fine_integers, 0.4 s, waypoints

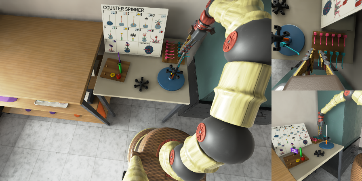R 680 44 111, -5 20 -98, 97 23 0, 20. Base. Camera 37 206 734, 41 10 -91, 24 -97 0
68015,4397,11063,-18434,-23276,-1895,1964,0,0,0

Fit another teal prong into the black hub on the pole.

69499,4071,8333,-19863,-22150,-2058,1965,22,0,0
